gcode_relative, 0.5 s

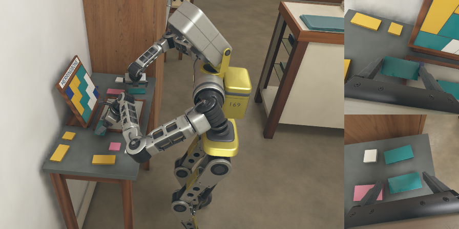R 424 -341 48, 8 -54 -83, -99 -15 0, 109. L 528 39 59, 61 -1 -79, -1 -100 0, 98. Base. Camera 167 1082 1017, 2 -77 -63, -100 -7 6

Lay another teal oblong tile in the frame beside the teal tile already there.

T1 G91 G1 X-1.7 Y-5.5 Z-3.7 A0.2 B0.0 C0.5 S108.6
T2 G91 G1 X-62.5 Y-92.2 Z-1.2 A0.0 B-0.1 C0.5 S91.9
